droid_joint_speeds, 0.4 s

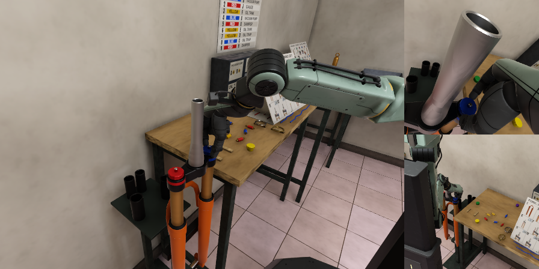R joints -24 -10 111 -31 -80 70, 484 73 307, 9 10 -99, 72 -69 0, 21, tips 20 29 148, 20 84 150, 8 54 76, -13 51 67. Torso joints 819. Base. Camera 300 551 622, 35 -80 -48, -91 -42 3

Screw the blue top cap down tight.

[0.44, -0.15, 0.13, 0.74, 0.57, -1.38, 0.80, -0.001, -0.003, 0.000, 0.000, 0.003, 0.002, 0.000, 0.000, 0.000, 0.000, 0.000, 0.000, 0.000, 0.000, 0.000, 0.000]
